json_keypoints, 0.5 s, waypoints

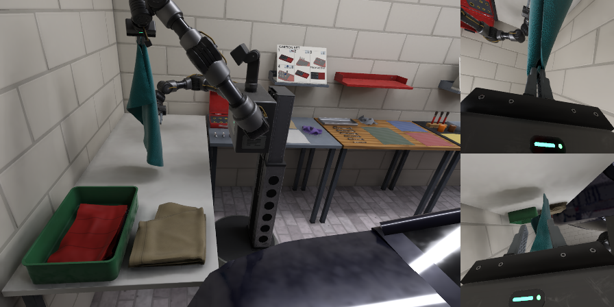R 564 -248 996, -3 87 -50, -100 -3 0, 40. L 566 61 1489, 17 -80 -58, 98 21 0, 4. Base. Camera 346 1347 1626, -14 -87 -46, -99 12 7
{"right": {"points": [566.7, -352.1, 1055.5, 593.6, -247.0, 996.2, 533.5, -248.8, 996.0]}, "left": {"points": [546.0, 157.0, 1558.0, 578.3, 63.5, 1489.0, 554.6, 58.5, 1488.9]}, "base": [0.0, 0.0, 0.000]}

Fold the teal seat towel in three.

{"right": {"points": [566.7, -352.2, 1055.6, 593.6, -247.0, 996.2, 533.5, -248.9, 996.1]}, "left": {"points": [562.6, 163.7, 1558.6, 575.4, 65.5, 1489.9, 552.3, 65.2, 1489.8]}, "base": [0.1, 0.0, 0.001]}
